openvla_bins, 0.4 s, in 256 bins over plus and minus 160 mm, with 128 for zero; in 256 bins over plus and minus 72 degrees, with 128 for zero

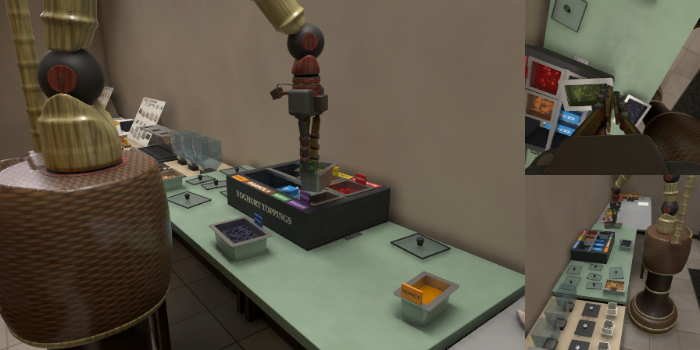R 109 -28 966, 5 95 29, -53 27 -80, 3. Base. Camera 491, -3 -96 -29

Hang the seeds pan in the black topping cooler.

107 111 192 129 154 137 0 128 128 128
